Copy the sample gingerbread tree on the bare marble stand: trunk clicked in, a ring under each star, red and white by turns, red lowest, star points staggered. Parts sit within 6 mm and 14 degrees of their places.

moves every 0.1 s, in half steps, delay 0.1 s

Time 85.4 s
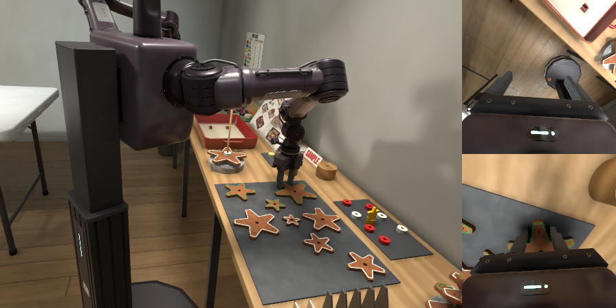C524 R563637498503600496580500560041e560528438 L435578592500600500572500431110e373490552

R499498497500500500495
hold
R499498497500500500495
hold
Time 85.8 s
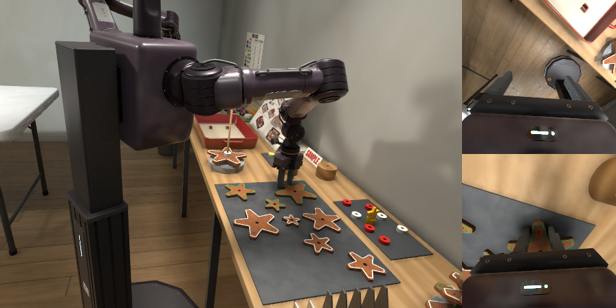C524 R563637498503600495580500560037e560528438 L435578592500600500572500431110e373490552

R499500497501500498495
hold
R499488497
R499470497
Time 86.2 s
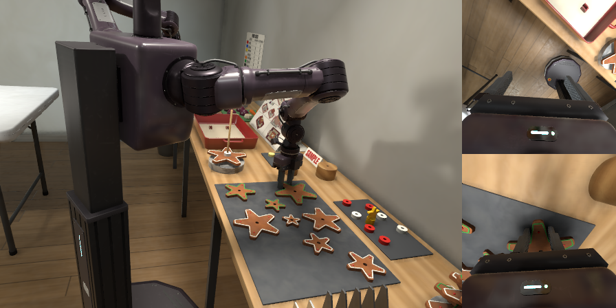C524 R563637498504600496580500560037e560527437 L435578592500600500572500431110e373490552

R494448501500494500500
R485428507500486500500
R474426513500478500500
R465436519499472502500
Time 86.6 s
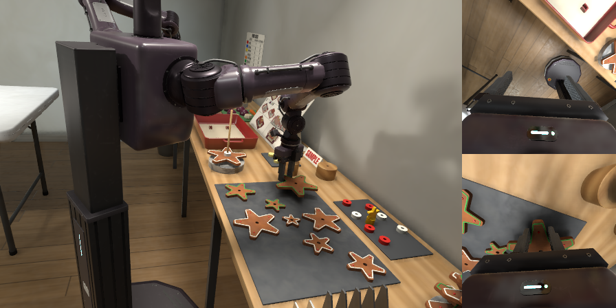C524 R561625499504600497575499566037e559520435 L435578592500600500572500431110e373490552

R460444523499466502500
R459444525500464500500
R457444524500466500500
R458444522500466500500
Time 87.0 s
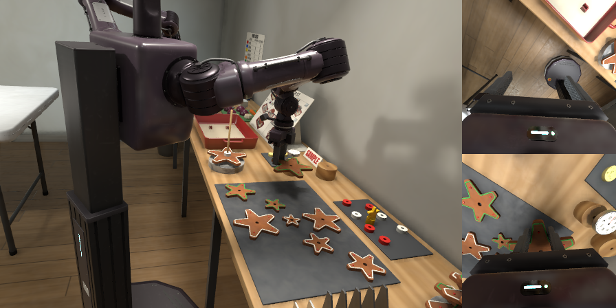C524 R552612505504600497556500583037e556513439 L435578592500600500572500431110e373490552

R458446522500464500500
R458446522500464500500e479464524
R460446523500466500500e476462525
R460444523500466500500e469452525
